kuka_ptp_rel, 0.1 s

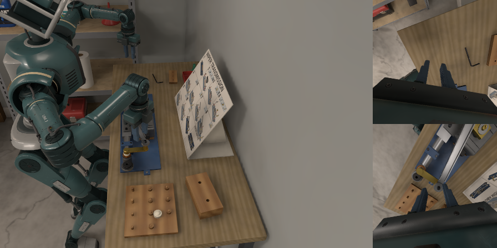R joints 106 69 -93 119 -79 98 -90, 379 -294 162, 0 0 -100, 63 77 0, 38. L joints 88 87 -82 122 93 -95 -85, 340 381 112, 0 0 -100, 87 -50 0, 27. Torso joints 374. Base. Camera 395 -1144 928, 13 75 -65, 99 -14 4

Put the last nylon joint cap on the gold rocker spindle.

R: PTP_REL {A1 -0.81, A2 2.17, A3 0.05, A4 -2.33, A5 -1.31, A6 0.19, A7 -4.57}
